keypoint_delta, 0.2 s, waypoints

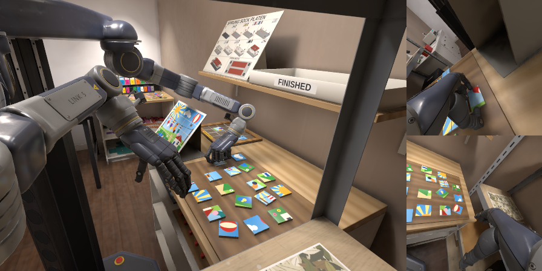R -91 283 401, 0 100 0, 97 0 -26, 96, tips 15 -12 123, 21 106 124, 4 106 125, -13 107 122, -28 104 102. L 70 448 776, 0 100 0, 89 0 45, 28, tips 16 -18 107, 16 -78 108, 6 -44 71, -10 -40 63, -21 -40 56. Base. Camera 458, 0 39 92, 100 -1 0

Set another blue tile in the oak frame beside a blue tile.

R500500500500500500500500500 L500492500487500493514500506t500495499i501505499m500500498r500500498l500500498 B500500500
